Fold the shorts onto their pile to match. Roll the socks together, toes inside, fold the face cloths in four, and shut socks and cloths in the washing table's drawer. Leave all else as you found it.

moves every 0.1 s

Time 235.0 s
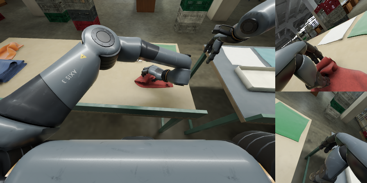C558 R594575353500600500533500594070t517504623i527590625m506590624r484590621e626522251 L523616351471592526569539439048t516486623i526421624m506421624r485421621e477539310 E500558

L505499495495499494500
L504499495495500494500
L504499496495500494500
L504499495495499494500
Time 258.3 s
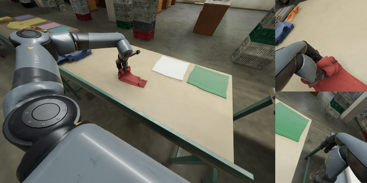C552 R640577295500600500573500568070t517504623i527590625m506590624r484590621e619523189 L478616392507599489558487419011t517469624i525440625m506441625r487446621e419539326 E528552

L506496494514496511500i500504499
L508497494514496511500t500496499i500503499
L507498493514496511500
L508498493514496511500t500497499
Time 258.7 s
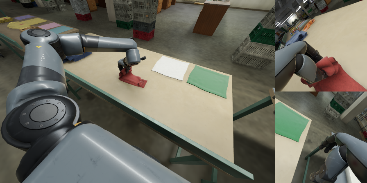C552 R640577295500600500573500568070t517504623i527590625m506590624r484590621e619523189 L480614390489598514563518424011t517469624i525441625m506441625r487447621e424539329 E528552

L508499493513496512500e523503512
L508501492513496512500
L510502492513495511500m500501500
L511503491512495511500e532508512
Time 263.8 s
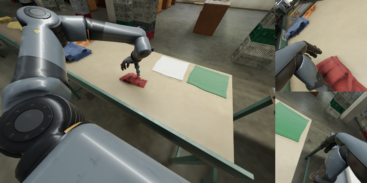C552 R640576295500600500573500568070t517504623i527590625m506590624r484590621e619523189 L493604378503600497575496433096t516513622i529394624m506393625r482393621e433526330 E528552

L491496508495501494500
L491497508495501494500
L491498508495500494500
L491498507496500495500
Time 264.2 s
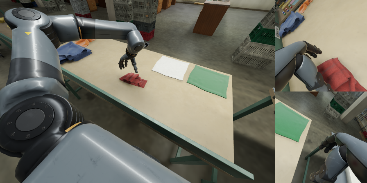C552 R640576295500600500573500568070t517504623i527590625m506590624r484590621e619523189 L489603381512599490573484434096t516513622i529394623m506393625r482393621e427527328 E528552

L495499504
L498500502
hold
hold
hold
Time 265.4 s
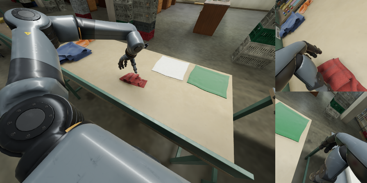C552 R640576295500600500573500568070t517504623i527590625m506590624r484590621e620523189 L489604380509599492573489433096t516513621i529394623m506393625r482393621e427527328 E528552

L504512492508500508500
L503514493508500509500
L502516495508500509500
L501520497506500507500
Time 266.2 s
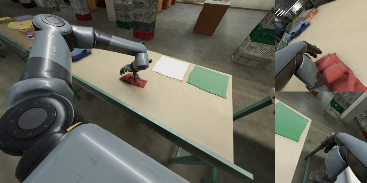C552 R640577295500600500573500568070t517504623i527590625m506590624r484590621e619523189 L488619379495600506574508433096t516513621i529394623m506393625r482393621e435532333 E528552

L493509505493500492500
L496506504493500492500
L498505502493500493500
L499503501496500496500
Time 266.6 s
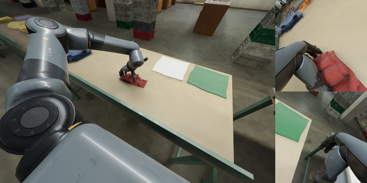C552 R640576295500600500573500568070t517504623i527590625m506590624r484590621e619523189 L487622380506600495574492433096t516513621i529394623m506393625r482393621e431533331 E528552

L500500500
hold
hold
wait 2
Lt500489502i499507501m500504500r500504500
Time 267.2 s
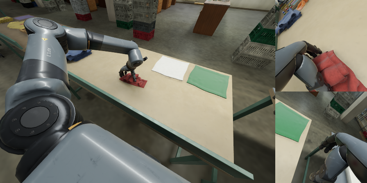C552 R640576295500600500573500568070t517504623i527590625m506590624r484590621e619523189 L487622380507600494574491433096t516513622i529394624m506393625r482393621e430533331 E528552

L501500499499500499500t500484502i499513501m500509500r501510500
Lt500482502i499515501m500512500r501512500
L501501499499500499500t500486500i499512500m500512500r501512500
L501501499499500499500t500488500i499512500m500512500r501512500
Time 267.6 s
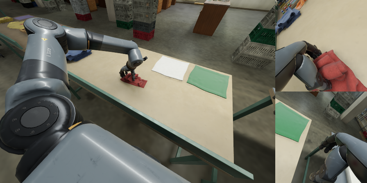C552 R640576295500600500573500568070t517504623i527590625m506590624r484590621e619523189 L488622380508599493573489433071t516495624i528410625m506404625r483406621e430533331 E528552

L501500499499500499500t500487500i499512500m500512500r501512500
L501500499499500499500t500486500i499512500m500512500r501512500
L501500499499500499500t500494500i499512500m500512500r501512500
Lt500498500i500505500m500512500r501512500
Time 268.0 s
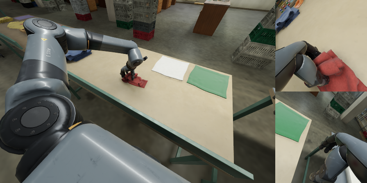C552 R640577295500600500573500568070t517504623i527590625m506590624r484590621e619523189 L488623379510599491573487433041t516481624i526426625m506421625r485422621e430533331 E528552

L500500499499500499500t500498500i500504500m500507500r500505500
L501500498499500498500i500502500m500505500r500504500
L502500498499500498500t500497500m500503500
L502500499498500498500t501494499i500505499r501506500
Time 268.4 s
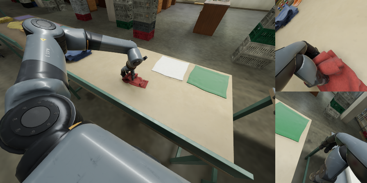C552 R640576295500600500573500568070t517504623i527590625m506590624r484590621e619523189 L489623379512599490573485433035t517480624i526428625m506427625r485428621e429533330 E528552

L502500499498500498500t502482496i499511498m500506499r501507500
L501500498498500498500t502475493i499515496m500508498r501506500
L501500498t501485496i499510498r500505500
L501500498499500498500t500497500i500504500r500505500
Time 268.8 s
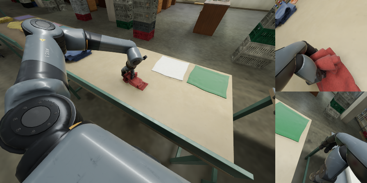C552 R640576295500600500573500568070t517504623i527590625m506590624r484590621e619523189 L490623378514598487572481434010t518463620i525438623m506434623r486435621e429533330 E528552

L502500498498500498500t500503501i500502500m500501500
L502500498498500498500t500503501i500501500r500504500
L502500499498500498500t500503501i500501500m500501501r500503500
L502500499498500498500t500503502i500500501
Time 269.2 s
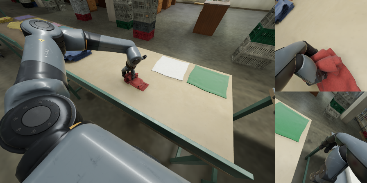C552 R640577295500600500573500568070t517504623i527590625m506590624r484590621e619523189 L490623377517597485572477434014t517468622i525438624m506435624r486439621e428534330 E528552

Lt500503501
L501500499499500499500r500502500
Li500501500m500501500r500503500
hold
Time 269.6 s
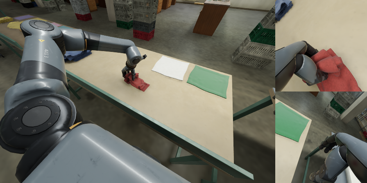C552 R640576295500600500573500568070t517504623i527590625m506590624r484590621e619523189 L491623377519597483572475435017t517471623i525438625m506436624r486442621e428534330 E528552

hold
hold
L500500499497500496500t500497500i500502500m500501500
L500500499494500493500t501486497i499508498m500504499
L499500500492500491500t502475491i499514494m500507497
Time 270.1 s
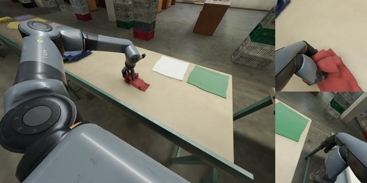C552 R640577295500600500573500568070t517504623i527590625m506590624r484590621e619523189 L491623376524595479570468436013t518468623i525440624m506438624r487443621e426534329 E528552

L500500500492500491500t503468486i499518492m500510496r500501500
L500500500492500491500t503473488i499516493r500502500
L500500500493500492500t503476489i499515494
L500500500496500495500t503477491m500507498
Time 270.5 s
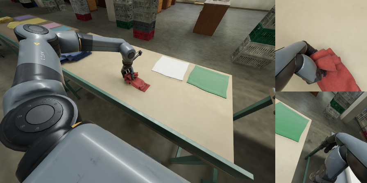C552 R640577295500600500573500568070t517504623i527590625m506590624r484590621e619523189 L492622376536588468565452441006t517463622i525441624m506440623r487443621e423536328 E528552

Lt503479492i499514495r500502499
Lt503481493i499513496m500506498
Lt502484494i499512496m500506498r500503500
Lt502487496i499510497m500505499
L495499505501501502500t501490497i499509497m500504499
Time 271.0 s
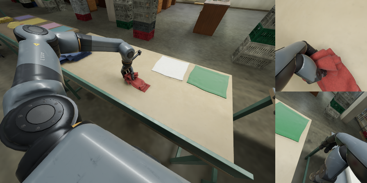C552 R640577295500600500573500568070t517504623i527590625m506590624r484590621e619523189 L492622376537587467564450442007t517464622i525441624m506440624r487445622e422536327 E528552

L488497512504502504500t501491498i499507498r500502499
L485495517506503506500t501493498m500503499
L484495519507504507500t501494499i500505499m500502500
L484495519508504508500t500495499
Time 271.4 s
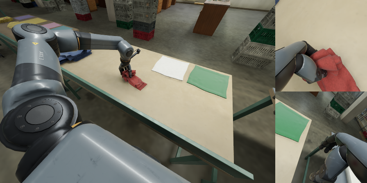C552 R640576295500600500573500568070t517504623i527590625m506590624r484590621e619523189 L486621383528592473565460435008t517466623i525441625m506441624r487446621e423535327 E528552

L484495519509503509500t500496499i500504499
L484494521510502510500t500497499r500502500
L484494523512502511500
L485494523513503511500t500498499i500503499e506494502
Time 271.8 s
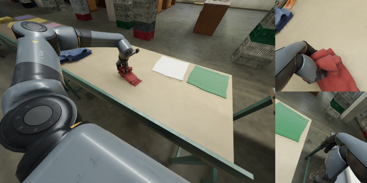C552 R640576295500600500573500568070t517504623i527590625m506590624r484590621e619523189 L479619391516597484567478429009t517467623i525441625m506441625r487447621e424534328 E528552

L486494522513503512500t500498500m500501500
L488494518514502512500
L491496513514502512500t500498500
L496498507513501512500
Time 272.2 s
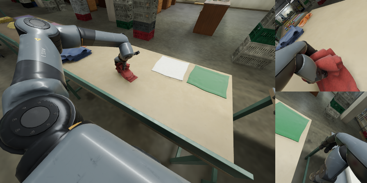C552 R640577295500600500573500568070t517504623i527590625m506590624r484590621e619523189 L472617401498600504565504424010t517468624i525442625m506441625r487448621e427532329 E528552

L500499501513500512500i500502500
L503500498513499512500
L504501496513498512500
L505501495513498511500
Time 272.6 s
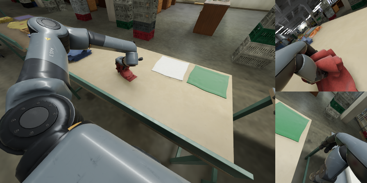C552 R640577295500600500573500568070t517504623i527590625m506590624r484590621e619523189 L472616402478594525562533429009t517468624i524442625m506441625r487448621e433533332 E528552

L506501494513498511500
L508501492512498511500
L509502491511498510500
L511501490510498509500i500502499e527504507
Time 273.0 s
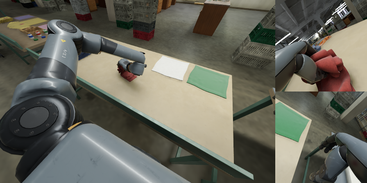C552 R640577295500600500573500568070t517504623i527590625m506590624r484590621e619523189 L475616399463584541557555439009t517468624i524442625m506441625r487448621e442536335 E528552

L511501488509498509500e532500506
L509500491507498506500e525501504
hold
hold
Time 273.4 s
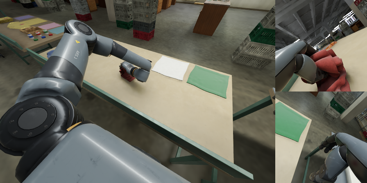C552 R640577295500600500573500568070t517504623i527590625m506590624r484590621e619523189 L478616396455575548553566446009t517468624i524442625m506441625r487448621e451536337 E528552

hold
hold
hold
hold
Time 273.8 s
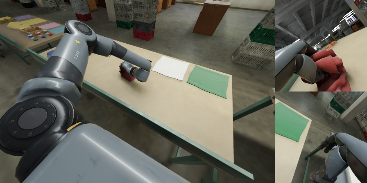C552 R640577295500600500573500568070t517504623i527590625m506590624r484590621e619523189 L478617396455576548553565446009t517468624i524442625m506441625r487448621e451537337 E528552

L501500498499500499500t500501500i500499500m500498500r500498500
L503500497498500498500t500511501i501487502m500487501r499484502e502493499
L504499496497499498500t500522500i502479501m500476500r498473501e505491499
L505498496497499497500t500524500i502476500m500480500r497471499e504492499
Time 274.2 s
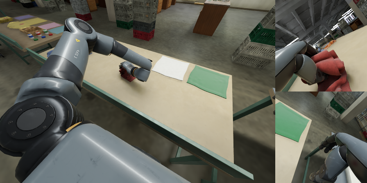C552 R640577295500600500573500568070t517504623i527590625m506590624r484590621e620523189 L479617395456578545554563444030t517477625i525431626m506429626r486434623e453535337 E528552

L504499496497499497500t500517499i502482498m500485499e500495499
L504499496497499498500m500491499r499489499e500499500
L504499496497499498500
L504500496498499497500
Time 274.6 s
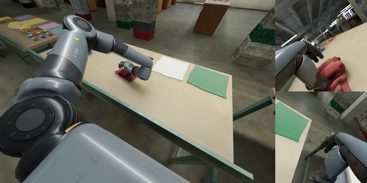C552 R640577295500600500573500568070t517504623i527590625m506590624r484590621e619523189 L481616393459581541557558443064t517494624i527413624m506413625r484413621e453533337 E528552

L504500496498499497500
L504499496497499497500
L504498496496499496500
L504499495495499495500
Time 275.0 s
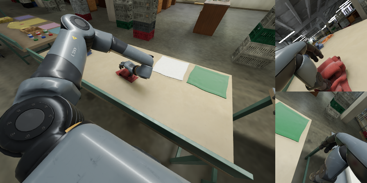C552 R640577295500600500573500568070t517504623i527590625m506590624r484590621e619523189 L483616391463585537561553441065t517494624i527413624m506412625r484413621e451533336 E528552

L505499495494500494500
L505498495494500494500
L505498495494499494500
L505498495495499494500
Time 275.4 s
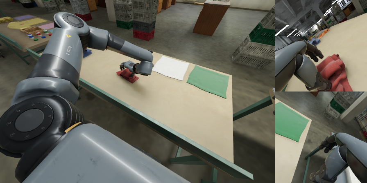C552 R640577295500600500573500568070t517504623i527590625m506590624r484590621e619523189 L485616389470591529566542438065t517494624i527413624m506412625r484413621e448531336 E528552

L505498495495499494500
L505499495494499494500
L505499495494500494500
L505499495494500494500
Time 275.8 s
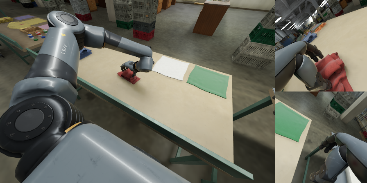C552 R640577295500600500573500568070t517504623i527590625m506590624r484590621e619523189 L488615386478595521570530435065t517494624i527413624m506412625r484413621e445530335 E528552

L504498495494499494500
L504498496495499495500
L503499498497500497500
L501500499
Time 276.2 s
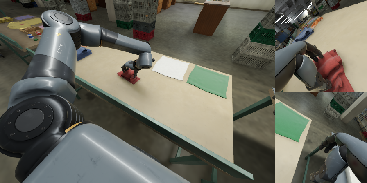C552 R640577295500600500573500568070t517504623i527590625m506590624r484590621e619523189 L490615384485598514572520434065t517494624i527413624m506412625r484413621e442530334 E528552

hold
hold
L498486502498500498500t500502500i500497500m500498500r500497500
L496474504496500495500t500508500i501492500m500492500r499492500
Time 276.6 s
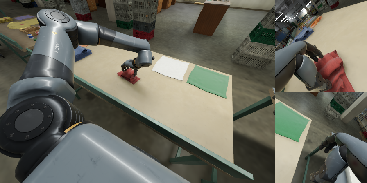C552 R640577295500600500573500568070t517504623i527590625m506590624r484590621e619523189 L489611385487599512573517434067t517495624i527411624m506411625r484411621e441529333 E528552

L494476505494500493500t500509500i501490500m500491500r499490500
L492485506493500492500m500493500
L491489508492501491500
L490492510491501491500t500501500
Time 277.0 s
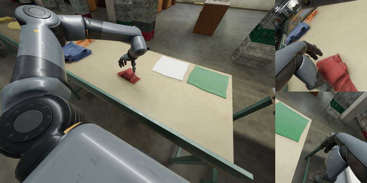C552 R640577295500600500573500568070t517504623i527590625m506590624r484590621e619524189 L487605387498600502573503432084t517503624i528403624m506403625r483403621e432526330 E528552

L489494510490501491500
L489494511491501490500
L488495511492501490500
L488497512492501491500
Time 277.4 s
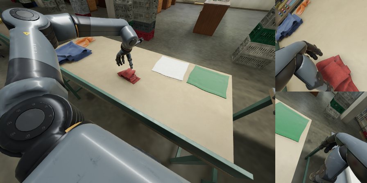C552 R640577295500600500573500568070t517504623i527590625m506590624r484590621e619523189 L483602391513599488571483432084t517504624i528403624m506403625r483402621e426527327 E528552

L488499512492501492500
L489499511493501493500
L493499506496501495500
L498500501499500498500
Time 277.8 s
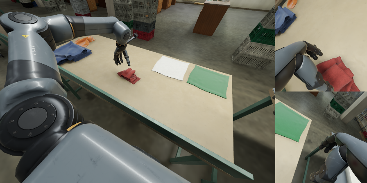C552 R640577295500600500573500568070t517504623i527590625m506590624r484590621e619523189 L479602395523595478568469433084t517504624i528403624m506403625r483402621e423529326 E528552

L500500500
hold
L500501500t500497500i500504500m500503500r500502500
L501505499499499499500t500492500i499510500m500508500r501507500
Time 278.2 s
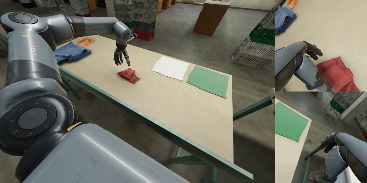C552 R640577295500600500573500568070t517504623i527590625m506590624r484590621e619523189 L479602395523595478568469434081t517502624i528405624m506404625r483403621e423529326 E528552

L501509498498498498500t500488500i499513500m500512500r501511500
L502511498498498498500t500489500i499506500m500511500r501511500
L503512499498498497500t500496500i499505500m500505500r500504500
L503513499498498497500i500501500m500500499r500504500
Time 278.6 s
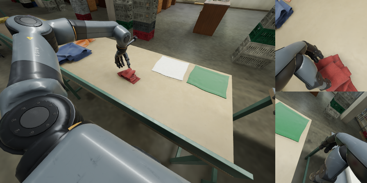C552 R640577295500600500573500568070t517504623i527590625m506590624r484590621e619523189 L480606394527593476569464437060t517491624i527414624m506416625r484414621e424531327 E528552

L502514498497497497500t500495500i500506500m500501500
L502513498497497497500t500499500i500502500m500502500r500502500
L502513498498498497500t500495500i500503500r500501500
L503512498498498497500t500501500i500499500
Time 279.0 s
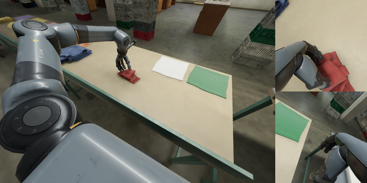C552 R640577295500600500573500568070t517504623i527590625m506590624r484590621e619523189 L482613393532591474569458441054t517489624i527418624m506417624r484416621e425533328 E528552

L502510499498498498500t500501500
L501506500499499499500t500501500
hold
hold
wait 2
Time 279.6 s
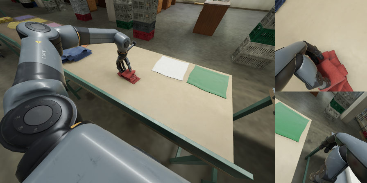C552 R640577295500600500573500568070t517504623i527590625m506590624r484590621e619524189 L482615393534590473570456443055t517489624i527418624m506417624r484416621e425535329 E528552

L501501499502500502500t500498500i500503500m500503500r500503500
L501502499504500504500t500492500i499508500m500508500r501508500
L502502499504500505500t500488500i499512500m500512500r501512500
L502503498504500505500t500489500i499512500m500512500r501512499
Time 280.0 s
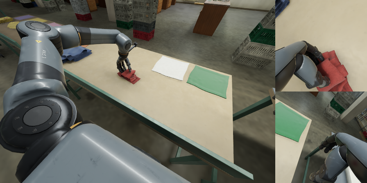C552 R640577295500600500573500568070t517504623i527590625m506590624r484590621e619523189 L482616393530593477571462441042t517483624i526425625m506424625r485424622e426534329 E528552

L502503498504500505500t500490500i499512500m500512500r501513499
L502503498504500505500t500490500i499512500m500512500r501513500
L502503498504500506500t500490500i499508500m500510500r501510500
L501503499503500505500t500490500i499505500m500505500r500505500e507495502
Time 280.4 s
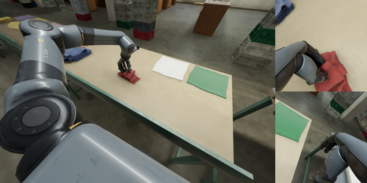C552 R640577295500600500573500568070t517504623i527590625m506590624r484590621e619523189 L483618392522596482574472439015t517471624i525439625m506439625r486439621e428533330 E528552

L501502499500500499500t500495500i500503500m500503500r500503500
L501501499496500494500t501495498i500504499m500502499r500503500
L500501500494500492500t502484494i499511497m500507498r501507500
L500501500493500492500t502478491i499514495m500508497r501507500
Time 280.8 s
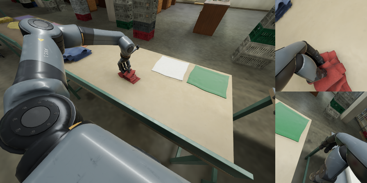C552 R640577295500600500573500568070t517504623i527590625m506590624r484590621e619523189 L483618392526594480573467440006t517465623i524442624m506442624r486443621e427533329 E528552

L500502499493500492500t502484494i499510496m500506498
L501501500493500492500t502487495i499507497
L500501500493500492500t502490497i500506498m500503499
L500501499494500491500t501493498i500504499
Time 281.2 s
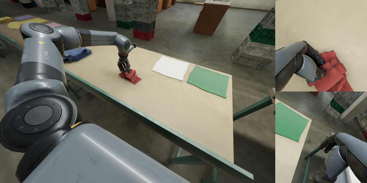C552 R640577295500600500573500568070t517504623i527590625m506590624r484590621e619523189 L484618392537588470568452444003t517463623i524444624m506444624r487449621e426536329 E528552

L500502499494500491500t501494498i500503499m500502499
L500502499494500492500t501496499
L501501499496500496500t501497500i500502500m500501500
Lt500498500i500501500
